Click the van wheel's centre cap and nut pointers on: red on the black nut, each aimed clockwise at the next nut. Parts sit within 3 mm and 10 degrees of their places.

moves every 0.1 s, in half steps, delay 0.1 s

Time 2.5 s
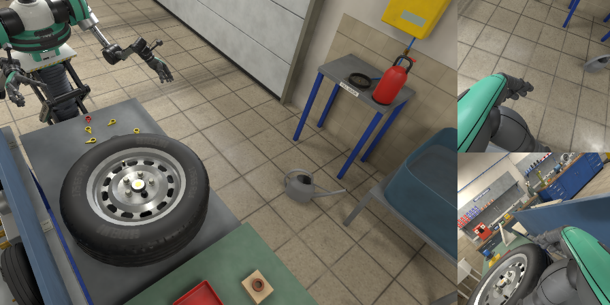C548 R327698496594519470472489405096t515488623i521606624m504606625r487607622l472604602e233752557 L446739593543574449476455414096t515512623i521394624m504394625r487393622l472396602e364736643

L531532503503482528500
L524526502503484523500
L513516499503490514500
L506506500
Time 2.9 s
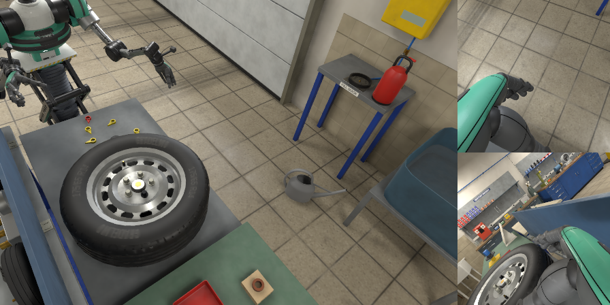C548 R327698496594519470472489405096t515488623i521606624m504606625r487607622l472604602e233752558 L451745593536582455493454412096t515512623i521394624m504394625r487393622l472396602e369729639

hold
L499498501500500500500
hold
L500500500
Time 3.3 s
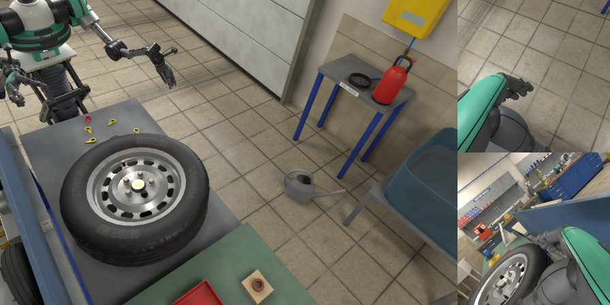C548 R327698496594519470472489405096t515488623i521606624m504606625r487607622l472604602e233752558 L451745594535582455494454411096t515512623i521394624m504394625r487393622l472396602e369728638

hold
hold
B500503499
B500508498
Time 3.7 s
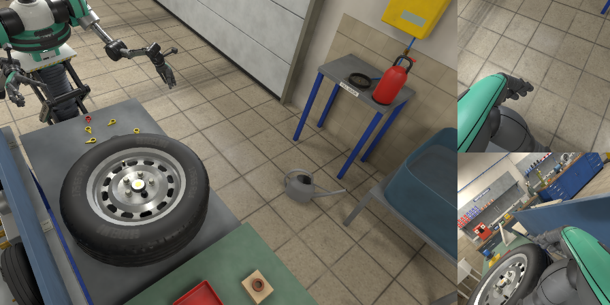C548 R327698496594519470472489405096t515488623i521606624m504606625r487607622l472604602e233752558 L452745593535582455494454411096t515512623i521394624m504394625r487393622l472396602e369728638

B499513497
B499517497
B499522495
B498528494
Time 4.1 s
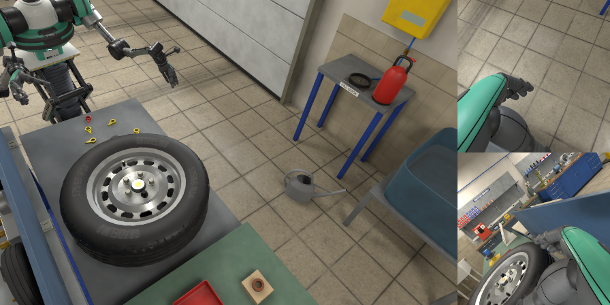C548 R330698500593519470471489405096t515488623i521606624m504606625r487607622l472604602e236752562 L455745597535582455493454411096t515512623i521394624m504394625r487393622l472396602e373728641

B498532493
B498536492
B498541491
B498545490
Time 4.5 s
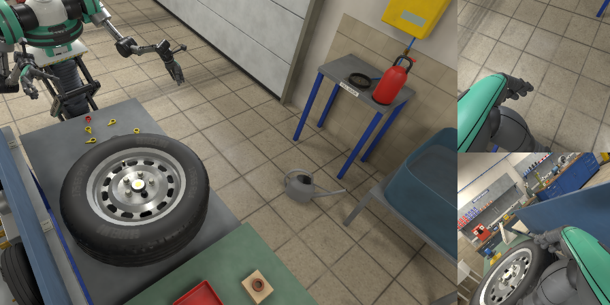C548 R336698510593519467469489406096t515488623i521606624m504606625r487607622l472604602e243752573 L463745604534582454491454411096t515512623i521394624m504394625r487393622l472396602e381728649

B498548489
B497551489
B497554488
B498556488
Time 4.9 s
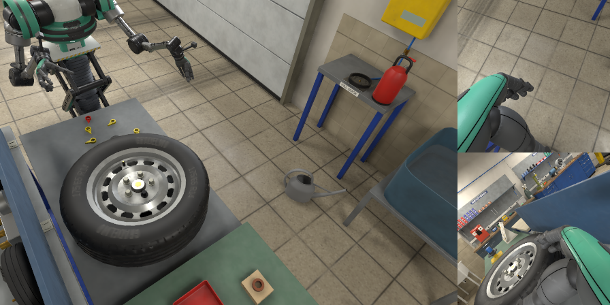C548 R347698526591519464466489407096t515488623i521606624m504606625r487607622l472604602e258752594 L478745615532582453488454412096t515512623i521394624m504394625r487393622l472396602e399728665

B498559487
B497561487
B497562486
B497562486
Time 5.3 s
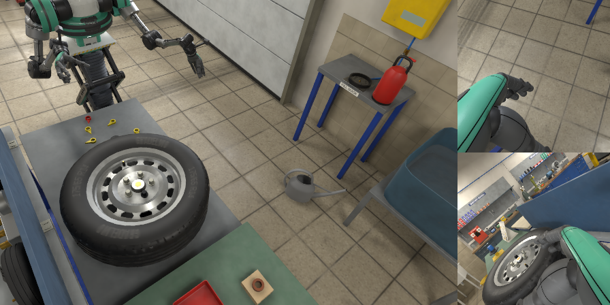C548 R358698541590519461462489408096t515488623i521606624m504606625r487607622l472604602e269752610 L492745625530582452485454412096t515512623i521394624m504394625r487393622l472396602e412728676

B497563486
B497563487
B497562486
B497561486
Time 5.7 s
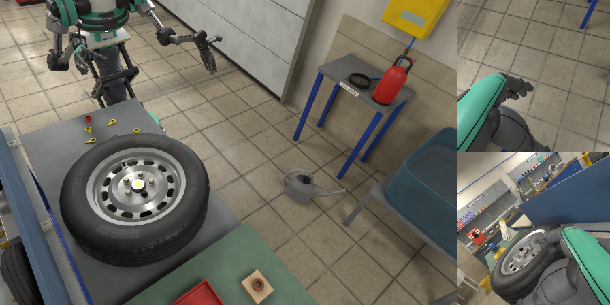C548 R372698558588519457459489410096t515488623i521606624m504606625r487607622l472604602e286752630 L509745637528582451481454413096t515512623i521394624m504394625r487393622l472396602e432728691

B497560487
B497559488
B497557488
B498554488
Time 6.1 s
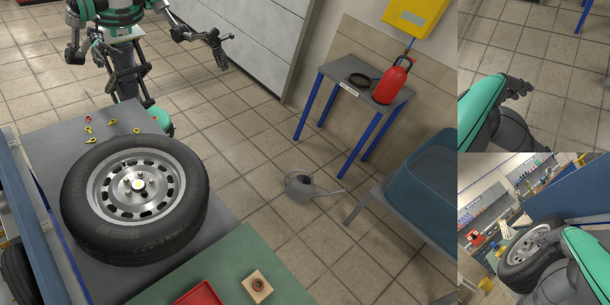C548 R386698574587519454455489411096t515488623i521606624m504606625r487607622l472604602e302752650 L526745648526582450478454414096t515512623i521394624m504394625r487393622l472396602e451728704

B498551488
B498548489
B498544490
B498540491
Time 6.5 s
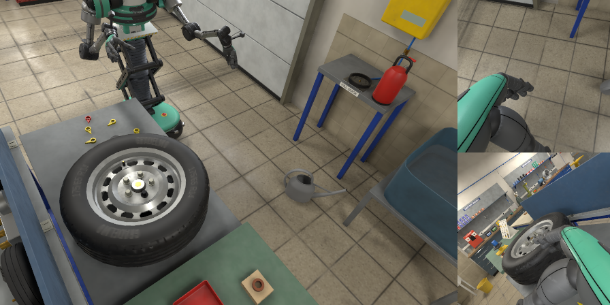C548 R398698587585519451452489413096t515488623i521606624m504606625r487607622l472604602e317752666 L540745656524582449475454415096t515512623i521394624m504394625r487393622l472396602e468728715

B498536492
B498532493
B498528494
B499523495
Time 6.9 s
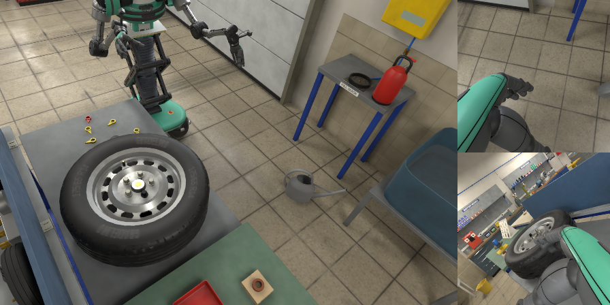C548 R406697596584519449450489414096t515488623i521606624m504606625r487607622l472604602e328752677 L550745661523582448473454415096t515512623i521394624m504394625r487393622l472396602e480728723

B499517496
B499512497
B500508499
hold
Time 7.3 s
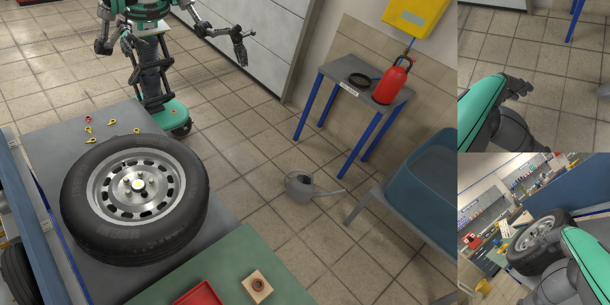C548 R410698600583519448449489415096t515488623i521606624m504606625r487607622l472604602e334752683 L555745663523582448472454416096t515512623i521394624m504394625r487393622l472396602e486728726

B501501500
B503501499
B506502498
B508503497
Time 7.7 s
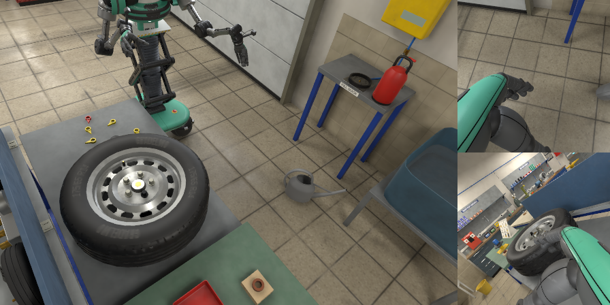C548 R411697599583518448449489415096t515488623i521606624m504606625r487607622l472604602e335752683 L556745663523582448472454416096t515512623i521394624m504394625r487393622l472396602e487728726

B509504497
B512505496
B514506495
B516507495
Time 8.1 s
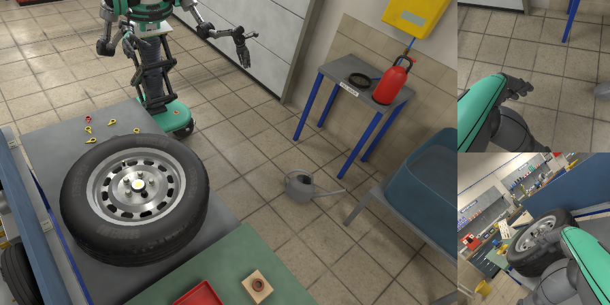C548 R413697597583518447448489415096t515488623i521606624m504606625r487607622l472604602e338752681 L559745658522582447471454416096t515512623i521394624m504394625r487393622l472396602e491728723

B518507494
B520508493
B522509493
B524510492
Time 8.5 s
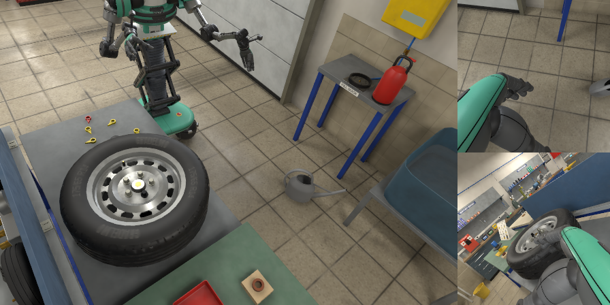C548 R419698590582519445446489416096t515488623i521606624m504606625r487607622l472604602e346752676 L565745649521582447469454417096t515512623i521394624m504394625r487393622l472396602e499728714

B525511491
B527512491
B529513491
B531513490
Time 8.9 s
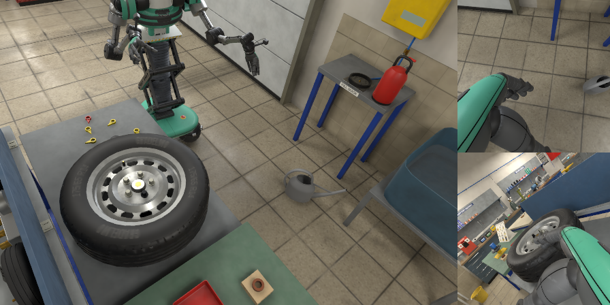C548 R424697584580518443444489418096t515488623i521606624m504606625r487607622l472604602e352752672 L572745639520582447467454417096t515512623i521394624m504394625r487393622l472396602e506728707

B532513489
B534514489
B536515488
B537516488
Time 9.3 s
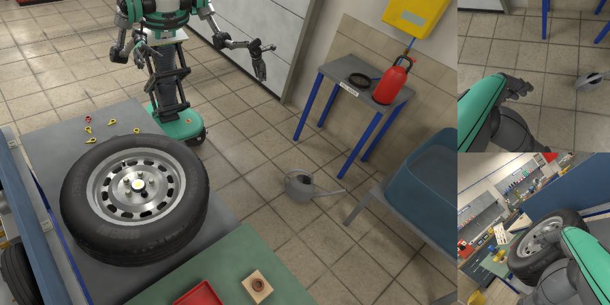C548 R433697573578518440441489420096t515488623i521606624m504606625r487607622l472604602e365752663 L583745622518582446464454419096t515512623i521394624m504394625r487393622l472396602e520728692

B538516487
B539516487
B540517487
B541518486
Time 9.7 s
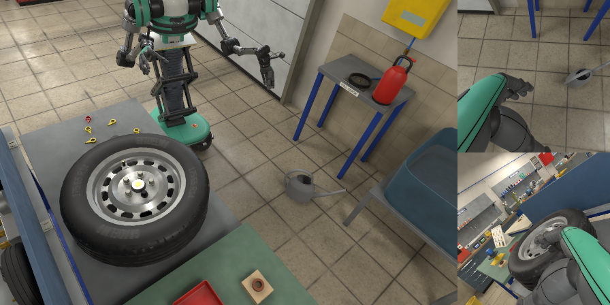C548 R440698563576519438439489422096t515488623i521606624m504606625r487607622l472604602e374752656 L592745607516582445462454420096t515512623i521394624m504394625r487393622l472396602e530728680

B543518486
B543518486
B544518485
B545518485
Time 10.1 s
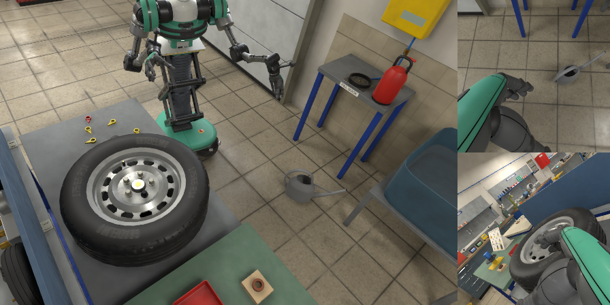C548 R449698549573519435435489424096t515488623i521606624m504606625r487607622l472604602e387752646 L603745588514582445458454422096t515512623i521394624m504394625r487393622l472396602e544728664

B545519485
B545519485
B546519485
B547519485
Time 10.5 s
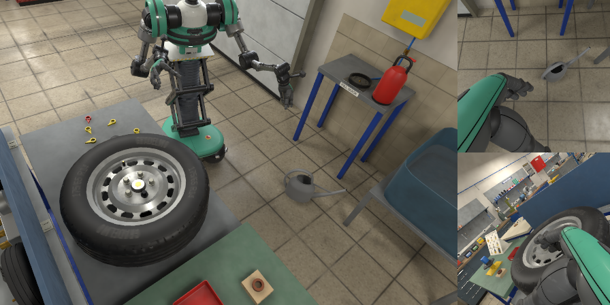C548 R458697535570519431432489427096t515488623i521606624m504606625r487607622l472604602e400752634 L613745566511582444455454424096t515512623i521394624m504394625r487393622l472396602e557728645

B547520484
B547520484
B546519485
B546519485
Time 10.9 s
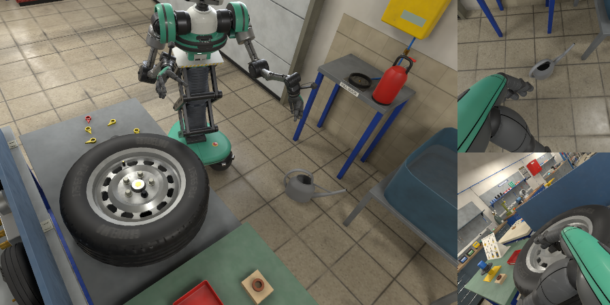C548 R466698520567519428429489431096t515488623i521606624m504606625r487607622l472604602e413752621 L622745544508582444451454426096t515512623i521394624m504394625r487393622l472396602e571728625

B546519484
B546519484
B546519485
B545519486
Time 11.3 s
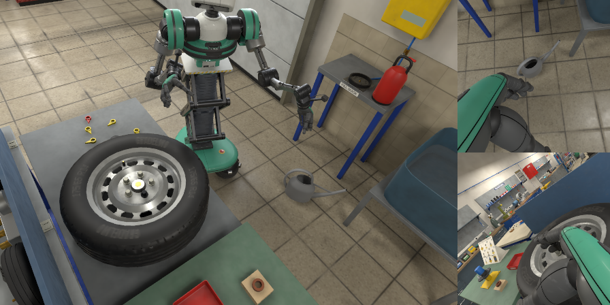C548 R473698505564519425426489434096t515488623i521606624m504606625r487607622l472604602e425752608 L630745521506582443448454428096t515512623i521394624m504394625r487393622l472396602e582728605

B544519486
B544518485
B543518485
B542518486
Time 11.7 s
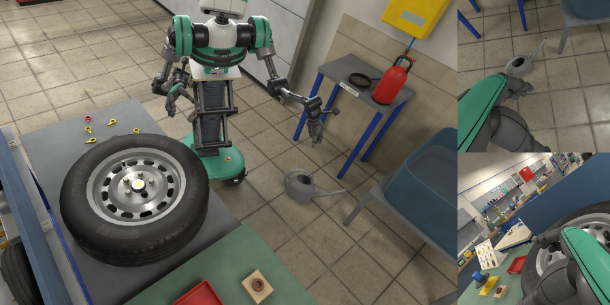C548 R480697490560519422423489438096t515488623i521606624m504606625r487607622l472604602e436752595 L637745499503582443445454430096t515512623i521394624m504394625r487393622l472396602e593728584

B541517487
B540516487
B538516487
B537516487
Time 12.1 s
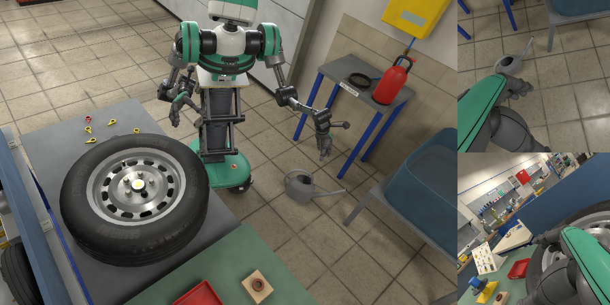C548 R485698475557519420420489441096t515488623i521606624m504606625r487607622l472604602e445752583 L643745478501582443442454433096t515512623i521394624m504394625r487393622l472396602e603728566

B536515488
B535515489
B533514489
B532513489
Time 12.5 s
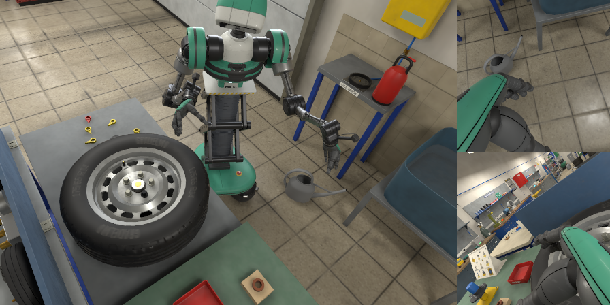C548 R489698463554519418418489443096t515488623i521606624m504606625r487607622l472604602e454752571 L647745460499582443440454435096t515512623i521394624m504394625r487393622l472396602e610728548

B530513490
B528512491
B527511491
B525511492
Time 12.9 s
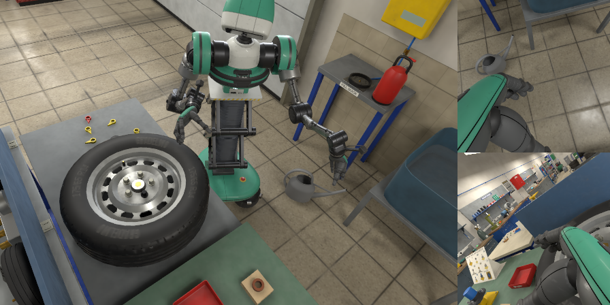C548 R492698452552519416417489446096t515488623i521606624m504606625r487607622l472604602e460752562 L650745445497582443438454437096t515512623i521394624m504394625r487393622l472396602e616728534

B523510492
B521509493
B519508494
B517507494
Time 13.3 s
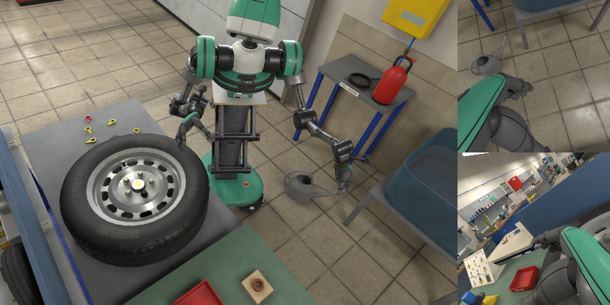C548 R495698444550519415415489448096t515488623i521606624m504606625r487607622l472604602e465752554 L652745434496582443436454438096t515512623i521394624m504394625r487393622l472396602e620728523

B515506495
B513506496
B511505497
B509504497
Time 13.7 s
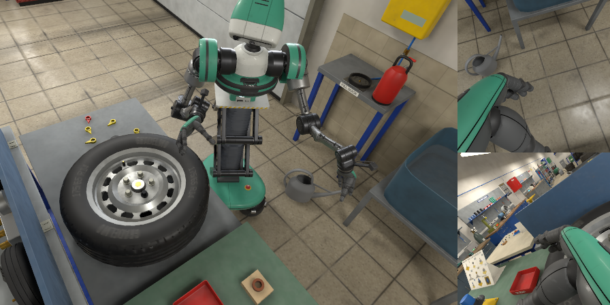C548 R496698438549519415415489449096t515488623i521606624m504606625r487607622l472604602e469752548 L654745426495582443435454439096t515512623i521394624m504394625r487393622l472396602e623728514

B507503497
B504502498
B502501499
hold
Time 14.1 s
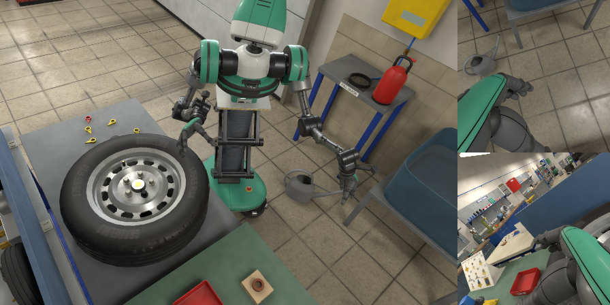C548 R496698437548519414414489450096t515488623i521606624m504606625r487607622l472604602e470752546 L654746423495582443435454439096t515512623i521394624m504394625r487393622l472396602e624728512

hold
hold
hold
R500506500e527514502 L500506500e492506497
R500520500e576542503 L500520500e476524493
